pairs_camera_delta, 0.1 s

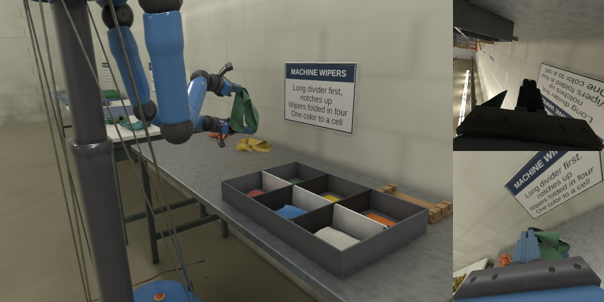R 52 -267 1408, 68 1 73, 57 62 -54, 3. L 109 -91 1479, 91 18 -37, 41 -28 87, 2. Base. Camera 512, -5 -96 -29

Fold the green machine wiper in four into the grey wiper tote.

R: rotation rx=+0.0 ry=+0.0 rz=-0.1 grip=+3 | L: position x=+2 y=+4 z=+1 rotation rx=-0.1 ry=+0.0 rz=+0.0 grip=-2 | base forward=+0 left=+0 turn_left=+0.0
